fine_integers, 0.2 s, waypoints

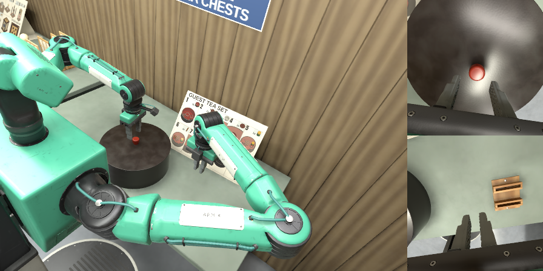R 439 -271 228, 0 1 -100, 0 -100 -1, 15. L 444 69 182, 0 1 -100, -98 -18 -1, 49. Base. Camera -119 -559 929, 67 35 -66, 57 -81 15
43902,-27091,22799,-31322,-33,-4,1473,44373,6863,18240,-24079,20063,13,4883,0,0,0

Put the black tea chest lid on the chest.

43868,-26942,22857,-31384,-186,78,1473,44348,18650,23767,-24136,20155,-49,4884,-16,-6,-6
